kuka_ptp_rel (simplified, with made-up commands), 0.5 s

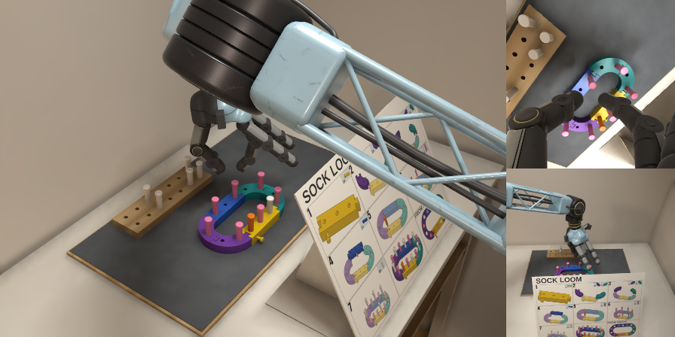R joints -13 69 -57 79 52 65 93, 791 -265 119, -10 -8 -99, -79 -60 13, 20, tips 0 -23 176, 30 122 160, 0 21 178, -30 122 160. Torso joints 554. Base. Camera 205 522 823, 45 -67 -59, -82 -57 2

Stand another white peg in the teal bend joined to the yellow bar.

PTP_REL {A1 5.45, A2 7.70, A3 0.14, A4 -20.23, A5 -0.12, A6 7.18, A7 10.12}
GRIP(20.3)
SET_index({index_x 0.0, index_y 1.7, index_z -2.3})
SET_ring({ring_x 0.0, ring_y 1.1, ring_z -0.3})
